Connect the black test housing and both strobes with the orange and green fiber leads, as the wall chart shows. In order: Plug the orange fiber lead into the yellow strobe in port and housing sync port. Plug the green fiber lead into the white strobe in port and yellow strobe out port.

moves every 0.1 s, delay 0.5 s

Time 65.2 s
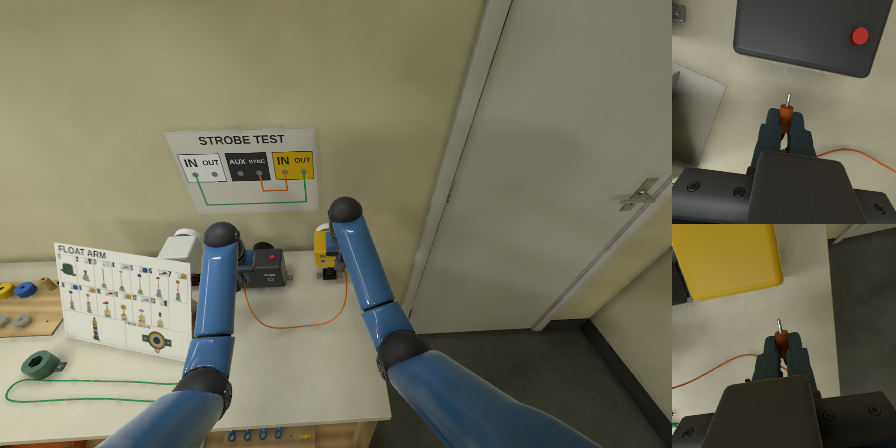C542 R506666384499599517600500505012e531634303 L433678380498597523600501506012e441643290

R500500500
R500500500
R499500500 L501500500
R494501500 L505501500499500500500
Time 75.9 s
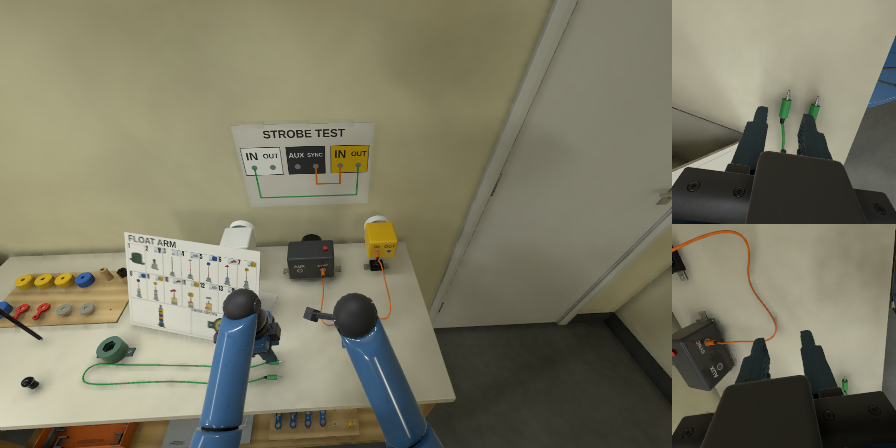C542 R510668336503593538501538407035e544658257 L458697334514599501505500400034e446658256

L500514500
L500509499
hold
L500501500
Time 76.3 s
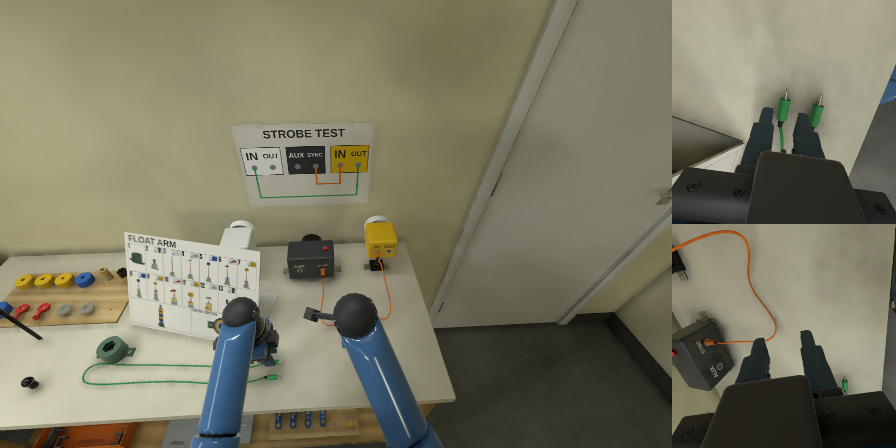C542 R510668336503593538501538407035e544658257 L455705333514599501504500400024e446659253

L500501500499500500476
hold
hold
hold
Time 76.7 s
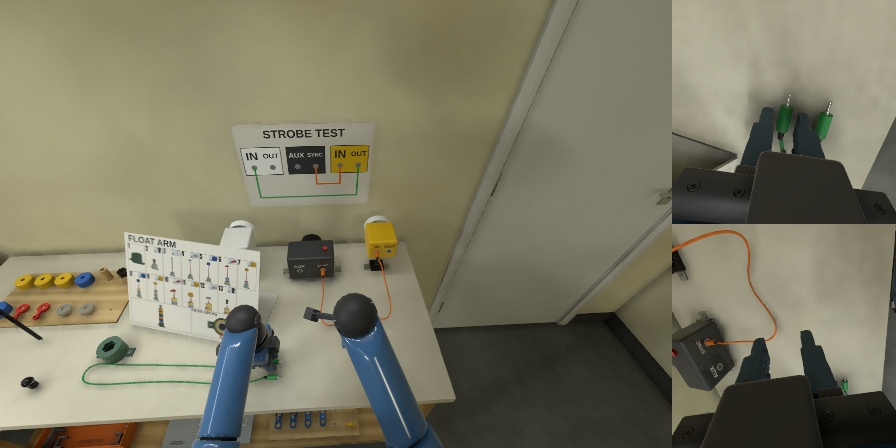C542 R510668336503593538501538407035e544658257 L455712333514599501504500400024e446659252

hold
hold
hold
hold
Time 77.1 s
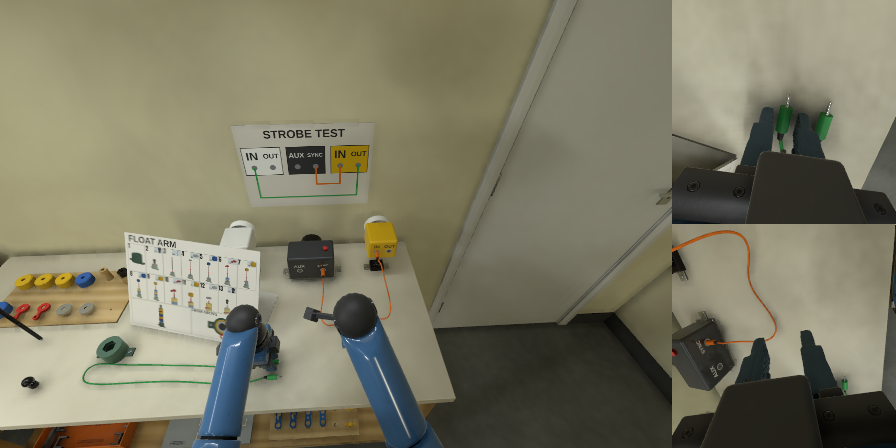C542 R510668336503593538501538407035e544658257 L455712333514599500504500400020e446659253

L500495499
L500487499
L499476500
L496468500
L486465500502500499500
R498501499 L474465501504501498500
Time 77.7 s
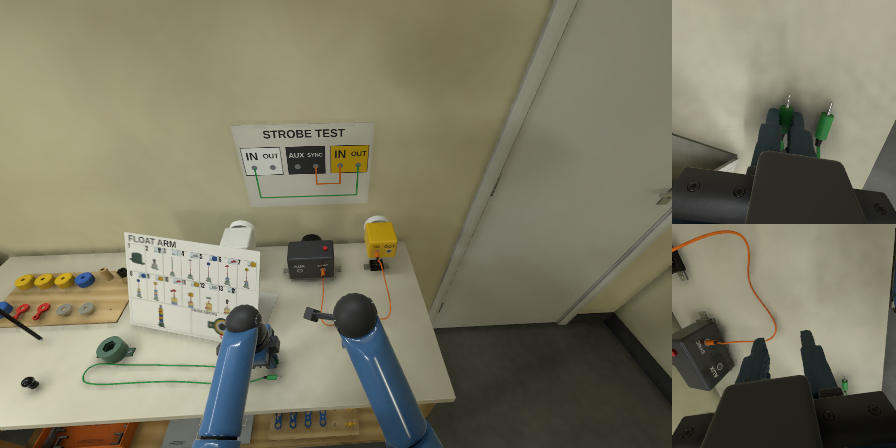C542 R510668336503593538501538407035e544658257 L455712333514599500504500400012e446659253

R488503497498500500500 L461466501508501498500
R475506494497500500500 L453466502513500499500
R461510492496499500500 L449466503515500500500
R450513489495499500500 L448466503515501502500
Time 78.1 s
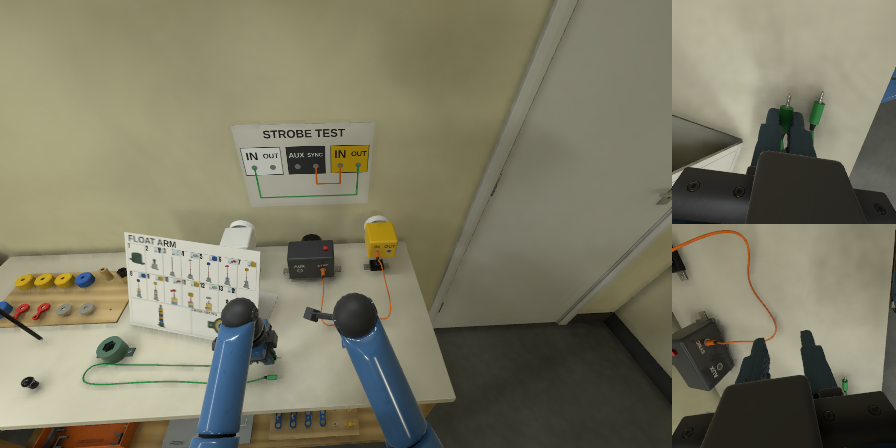C542 R510668336503593538501538407035e544658257 L454702332514599500504500400012e446659254

R445515487493499500500 L447467502514501504500
R444516487491499500500 L448467502513500505500
R444516487490499500500 L449467502511500506500
R445515487489499499500 L453470502509500507500
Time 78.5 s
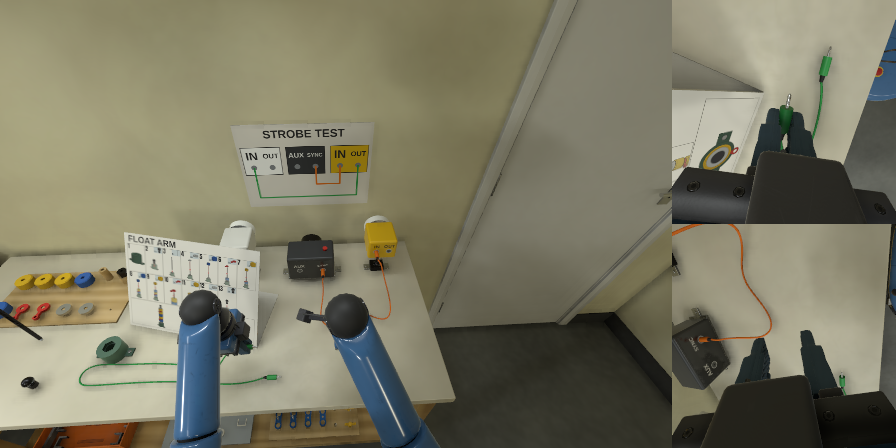C542 R505670334503593536501536407035e541658258 L438687333517598513503513401012e442659252

R450517487487499496500 L465477501507500506500
R458521488486500493500 L478486501505500504500
R472526491489500494500 L489493501
R485529495493500496500
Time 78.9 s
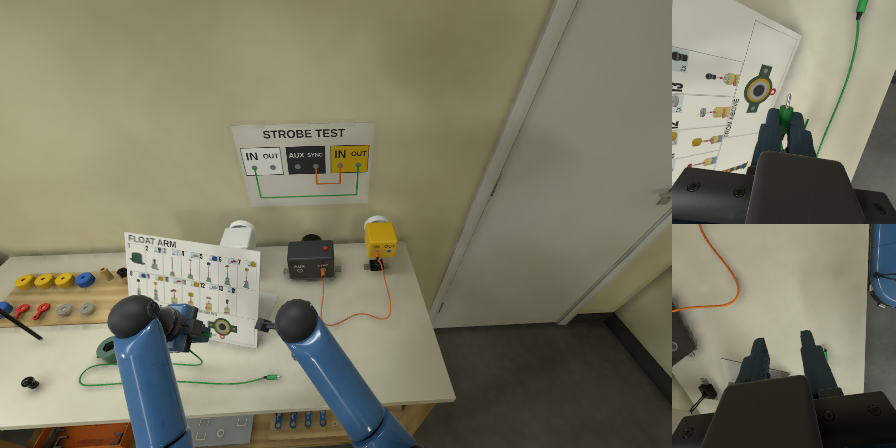C542 R485676330503596527503527404035e531655264 L418673334514594532501532405012e438658253

R495525498
R500517500
R501509500 L501499499
hold
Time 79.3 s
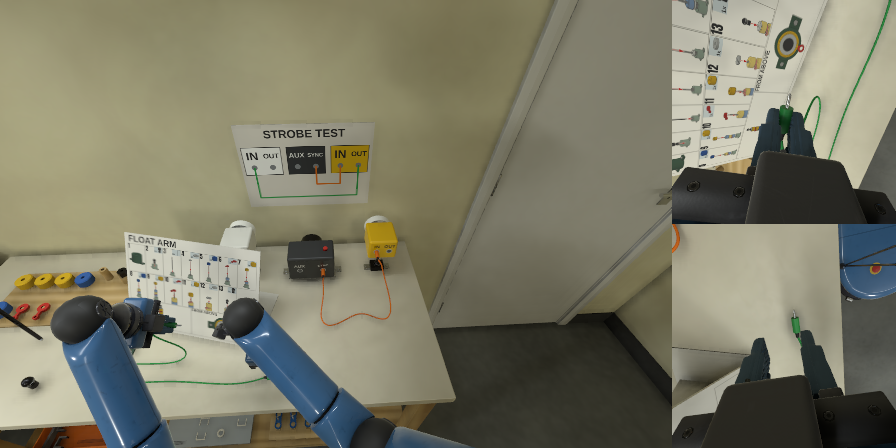C542 R460685324510599507504507400035e515646272 L399661335506589544498545411012e432657257

hold
hold
hold
R500503500499500500489
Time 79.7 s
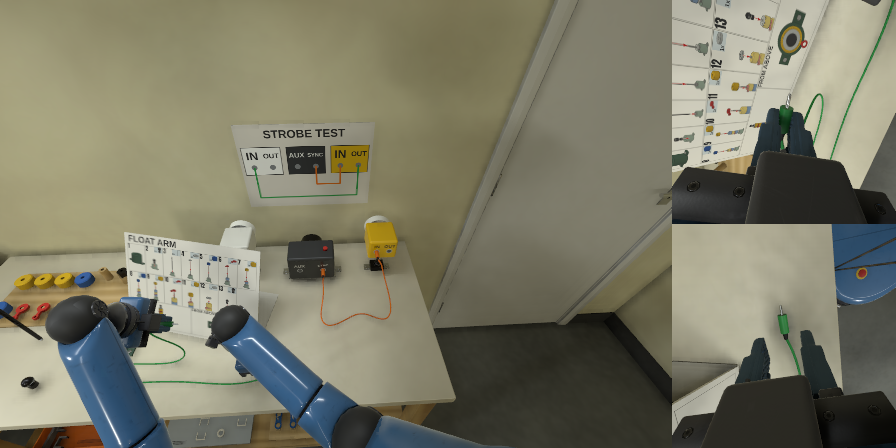C542 R455696323514599501504500400035e511643274 L398661335505589545498545411012e432657257

R500507500
R500513500
R500519500
R500523500
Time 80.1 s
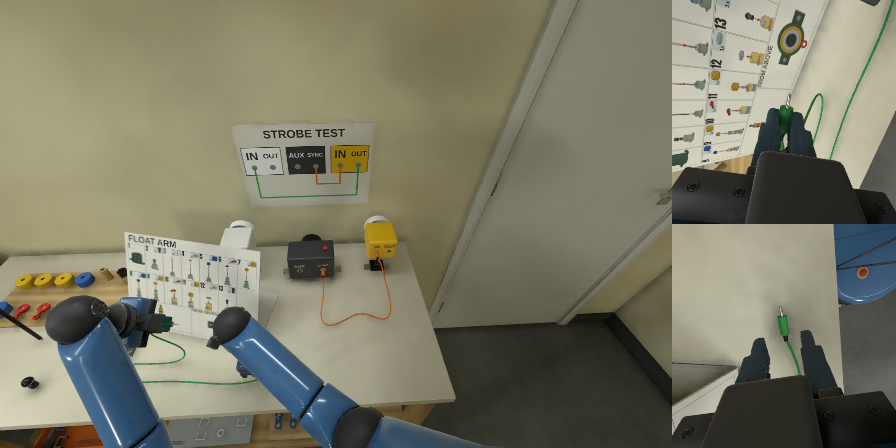C542 R456696323514599501504500400035e511643274 L399661335505589545498545411012e432657257

R500523500
R500519500
R500513500
R500507500
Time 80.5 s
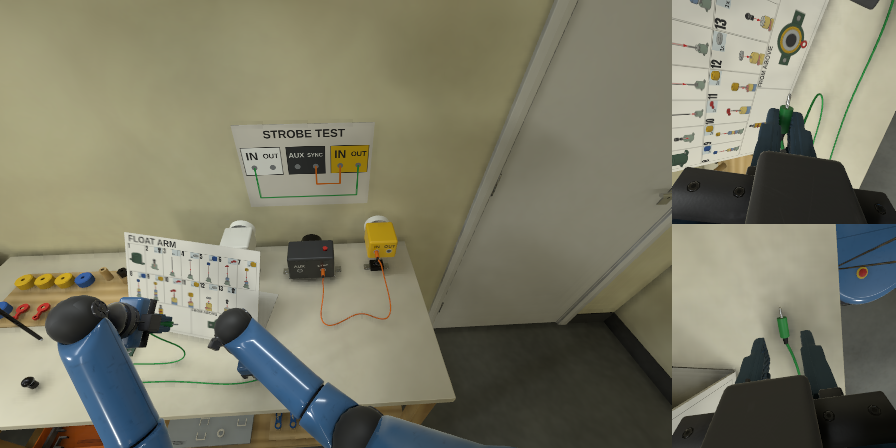C542 R455700323514599500504499400031e511643274 L398661335505589545498545411012e432657257

R500503500
R500501500500501500500
R500501500500501500477
hold
